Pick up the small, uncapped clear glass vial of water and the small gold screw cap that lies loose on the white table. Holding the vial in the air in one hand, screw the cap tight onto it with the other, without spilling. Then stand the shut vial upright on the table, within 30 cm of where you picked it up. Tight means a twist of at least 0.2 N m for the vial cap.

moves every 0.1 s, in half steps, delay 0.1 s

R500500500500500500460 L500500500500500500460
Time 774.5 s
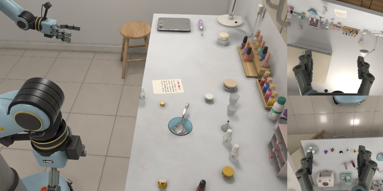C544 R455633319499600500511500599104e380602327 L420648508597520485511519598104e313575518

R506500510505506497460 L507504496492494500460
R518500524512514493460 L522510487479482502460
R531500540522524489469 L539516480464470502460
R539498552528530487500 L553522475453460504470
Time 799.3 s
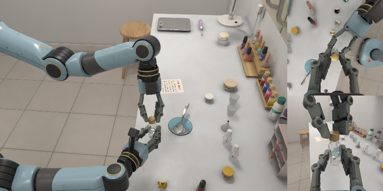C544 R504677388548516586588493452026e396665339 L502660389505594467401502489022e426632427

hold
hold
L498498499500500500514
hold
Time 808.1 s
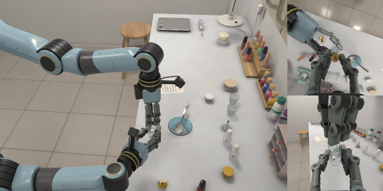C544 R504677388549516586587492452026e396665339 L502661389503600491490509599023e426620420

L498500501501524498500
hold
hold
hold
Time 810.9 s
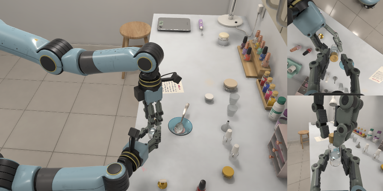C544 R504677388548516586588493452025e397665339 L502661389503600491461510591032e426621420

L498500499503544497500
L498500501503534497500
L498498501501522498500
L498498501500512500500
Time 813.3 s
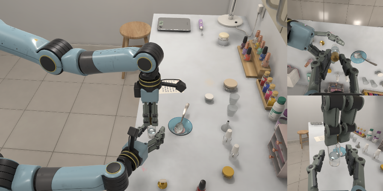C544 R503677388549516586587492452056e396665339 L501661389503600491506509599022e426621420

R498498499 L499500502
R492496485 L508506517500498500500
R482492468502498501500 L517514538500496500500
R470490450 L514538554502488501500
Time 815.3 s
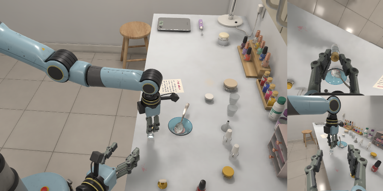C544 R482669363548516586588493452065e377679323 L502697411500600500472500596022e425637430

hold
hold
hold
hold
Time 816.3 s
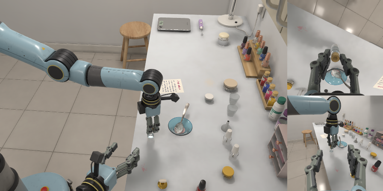C544 R482669363548516586588493452065e377679323 L502697411499600500472500596027e425636430

hold
hold
L498496499
L498480501499500496500
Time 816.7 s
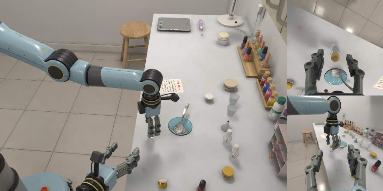C544 R482670363548516586588493452065e377679323 L502697411499600500472500596059e425636430

L498462501498498491500
L495462503493494479500
L495472505490490470500
L492482508486488461500
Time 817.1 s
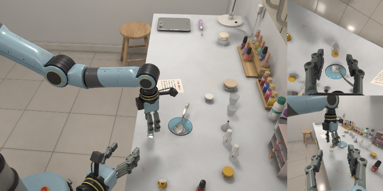C544 R482669363548516586588493452065e377679323 L502691411507600498470504595060e421645430

L492480506485488456500
L491480504484488454500
L492480498485488458500
L493484496487490465500
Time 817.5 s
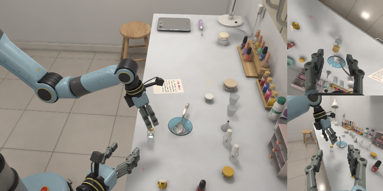C544 R482669363548516586588493452065e377679323 L500687412536593490467523591060e406664430

L495486496490492475500
L496490499495496482500
L498494499496498491500
hold
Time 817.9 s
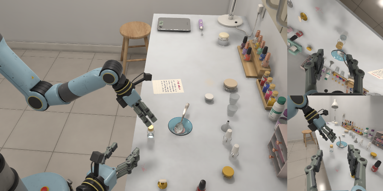C544 R482669363548516586588493452065e377679323 L499684412553584486467535588060e397672429

L500500500
hold
hold
hold
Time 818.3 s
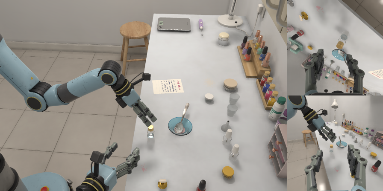C544 R482670363548516586588493452065e377679323 L499684412555582485468537587060e396672429

hold
hold
hold
hold
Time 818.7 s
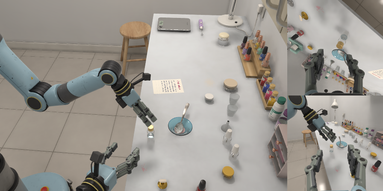C544 R482670363548516586588493452065e377679323 L499684412555582485468537587060e396672429

done
